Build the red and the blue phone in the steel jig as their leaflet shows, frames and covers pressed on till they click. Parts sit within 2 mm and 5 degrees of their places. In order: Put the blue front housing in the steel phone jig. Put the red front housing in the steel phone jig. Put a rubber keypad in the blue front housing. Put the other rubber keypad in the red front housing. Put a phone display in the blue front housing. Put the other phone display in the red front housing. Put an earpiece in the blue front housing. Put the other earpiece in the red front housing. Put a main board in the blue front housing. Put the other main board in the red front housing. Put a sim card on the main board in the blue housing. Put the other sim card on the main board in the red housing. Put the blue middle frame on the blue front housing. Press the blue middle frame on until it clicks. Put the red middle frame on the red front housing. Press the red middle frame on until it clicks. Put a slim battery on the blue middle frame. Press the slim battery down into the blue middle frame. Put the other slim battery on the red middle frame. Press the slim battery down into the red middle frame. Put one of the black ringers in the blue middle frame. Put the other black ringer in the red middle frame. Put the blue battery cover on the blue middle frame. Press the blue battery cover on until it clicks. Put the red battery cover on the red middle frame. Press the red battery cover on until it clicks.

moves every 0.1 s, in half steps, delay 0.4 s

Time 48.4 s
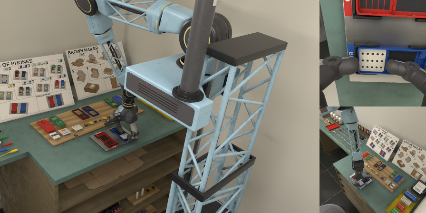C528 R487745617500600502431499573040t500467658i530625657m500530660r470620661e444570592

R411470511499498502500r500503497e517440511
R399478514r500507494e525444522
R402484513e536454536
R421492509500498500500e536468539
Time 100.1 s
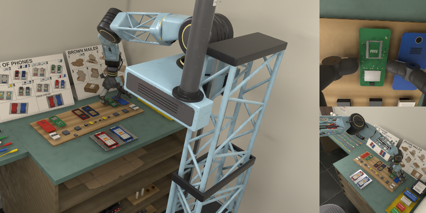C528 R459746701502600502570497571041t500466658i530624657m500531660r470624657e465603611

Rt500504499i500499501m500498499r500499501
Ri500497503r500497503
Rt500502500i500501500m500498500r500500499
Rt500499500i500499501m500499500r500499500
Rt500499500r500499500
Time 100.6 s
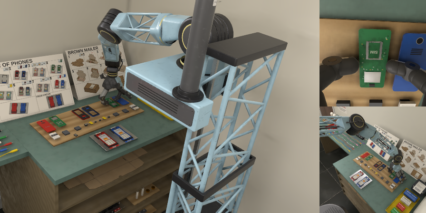C528 R459746701502600502570497571037t500469658i530624657m500529660r470624657e465603611

Rt500500499i500498501m500499500r500501499
Rt500501500i500499500r500503498
hold
Ri500503498
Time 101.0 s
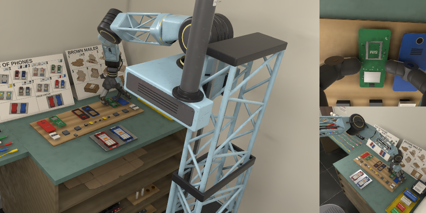C528 R459746701502600502570497571035t500469658i530622659m500528660r470619662e465603611

Rm500499500r500501499
R502492501
R502480501r500499501
R503470490502486501500m500499500r500498501
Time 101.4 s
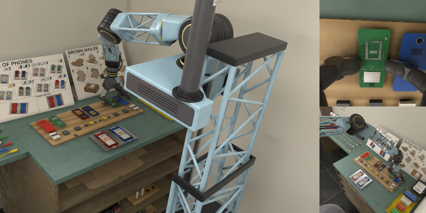C528 R459746701502600502570497571035t500470657i530617664m500528660r470621661e465603611

R506466470500460500500t500501500i500499500r500499501
R513468453500440500500
R517474439498430499500i500498501r500499501e496400512
R520480434498426499500i500498501r500500499e527386540
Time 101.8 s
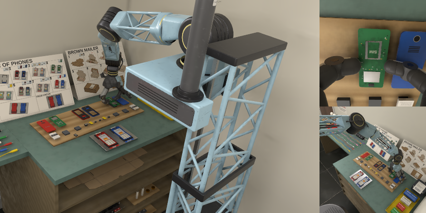C528 R459743701502600503568497574034t500470658i530621660m500528660r470620661e463599611

R520484429498422499500r500501499
R522488426498418499500r500500499
R520490421498414499500m500498500r500498501e578412555
R521490419498410499500e588424560
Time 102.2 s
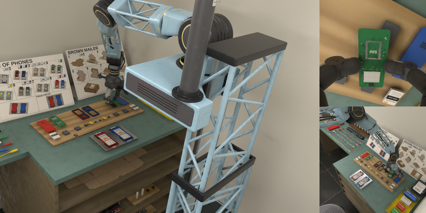C528 R463738689501600504527496596034t500470658i530619662m500527660r470619662e463579613

R525490414497400501500
R526494405497396501500t500501500
R524498404498398499500i500501500r500501500
R526502404498396499500m500499499
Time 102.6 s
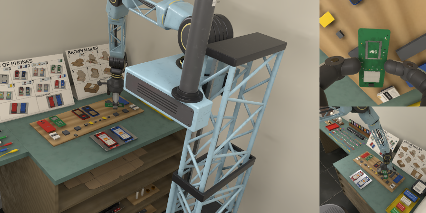C528 R467736674500600504467496594033t500470658i530617662m500527660r470618662e475562623

R530504405498396499500i500501500
R530506405498396499500
R528510404498396499500i500501499r500501499
R528516404498396499500
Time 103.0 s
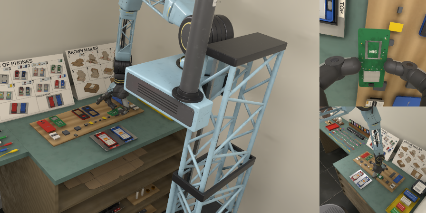C528 R472735654497600503411496546033t500470658i530619662m500527660r470619662e486553628

R527520411500400500500
R521522428500416500500
R515522449498440499500
R508514475498468499500
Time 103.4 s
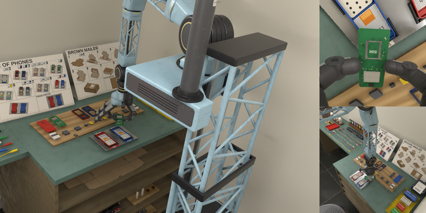C528 R478737634497600500404497472033t500470658i530619662m500527660r470619662e487552628

hold
hold
hold
R497510501
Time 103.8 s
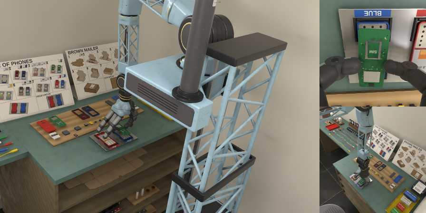C528 R481741622497600499427497432033t500470658i530620661m500527660r470620661e481556626

R497518501
R497518501
R499510502
R500504500
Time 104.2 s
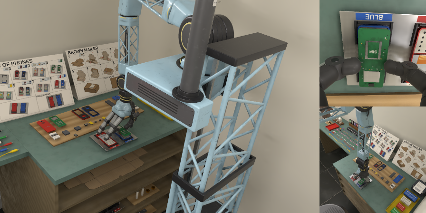C528 R481742623497600499427497431033t500470658i530620661m500527660r470620661e481557626

R500502500
hold
hold
hold
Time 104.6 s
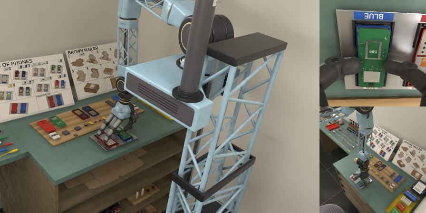C528 R481745623497600498427497432033t500470658i530620661m500527660r470620661e481560626

R501498498500498500500
hold
R501500498500498500500
hold
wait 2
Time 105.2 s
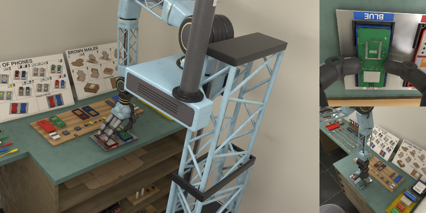C528 R481745622497600498428497431033t500470658i530620661m500527660r470620661e480560626

Ri500501499m500499500r500501499
Rt500498500i500503498m500502500r500503498
Rt500496500i500504497m500504500r500504496
Rt500495500i500504497m500505500r500504497
hold
Rr500504496
Rr500503497
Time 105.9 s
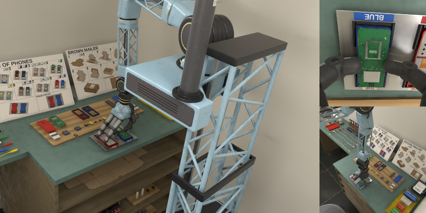C528 R481745622497600498428497431036t500469658i530623658m500528660r470623658e480560626

hold
Rr500503497
hold
hold
R500488500
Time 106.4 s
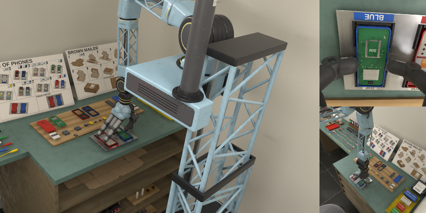C528 R481745622497600498428497431043t500466658i530625657m500532660r470622659e480560626

R497476501
R480468503
R456468507
R429470511
R410474513
R398480516501498498500
R396486515
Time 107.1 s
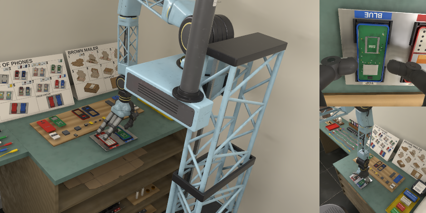C528 R479740623497600498428497431043t500465658i530625657m500532660r470622659e479554624

R396490515
R398494516
R398496516
R396498515502498501500e461520471
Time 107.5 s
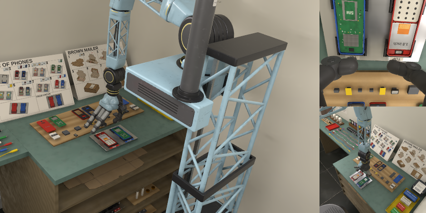C528 R460735625498600499429498430043t500465658i530625657m500532660r470622659e472551618

R396502515e456524467
R396504515e461532471
R396506515
R398510516
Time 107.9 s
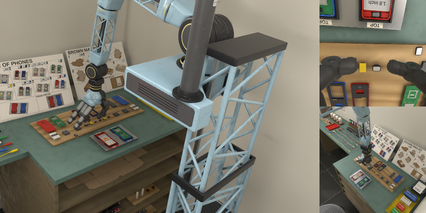C528 R438734629498600499429498430043t500465658i530625657m500532660r470622659e465553613

R398514516
R403518514502498501500
R421522509
R445522508
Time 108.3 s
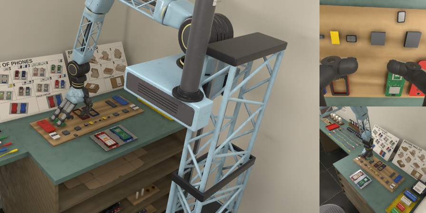C528 R417735632498600499429498429043t500465658i530625657m500532660r470622659e457561607

R473514504
hold
hold
hold
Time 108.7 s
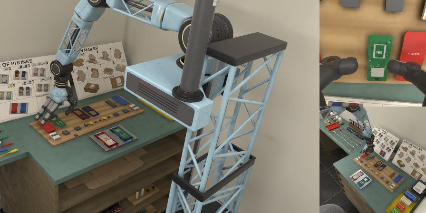C528 R398739634499600499430499429043t500465658i530625657m500532660r470622659e452572603

R499512502
R498522504
R499518502
R500506500
